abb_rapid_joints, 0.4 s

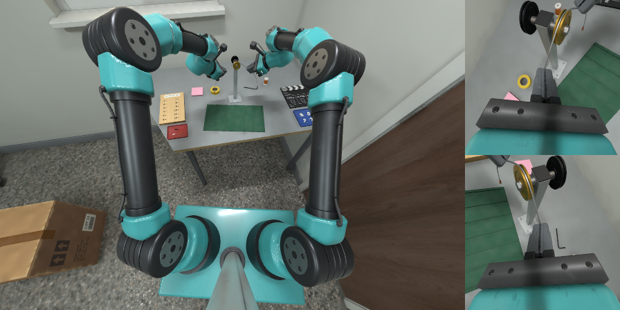R joints -9 57 58 34 43 -107, 840 -52 216, 36 70 -62, 92 -15 37, 1. L joints -10 47 80 31 14 -90, 806 93 218, 62 -48 -62, -77 -53 -36, 1. Camera 35 3 723, 48 2 -88, 5 -100 0
T_ROB_R: MoveAbsJ [-8.5,56.7,57.9,34.0,43.2,-106.7], vmax, fine, tool0;
T_ROB_R: g_MoveTo 0.8;
T_ROB_L: MoveAbsJ [-9.8,46.9,79.9,30.9,14.0,-89.7], vmax, fine, tool0;
T_ROB_L: g_MoveTo 0.9;

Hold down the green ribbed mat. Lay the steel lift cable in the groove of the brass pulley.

T_ROB_R: g_MoveTo 2.1;
T_ROB_L: MoveAbsJ [-9.8,46.9,79.9,30.9,14.0,-89.8], vmax, fine, tool0;
T_ROB_L: g_MoveTo 2.2;
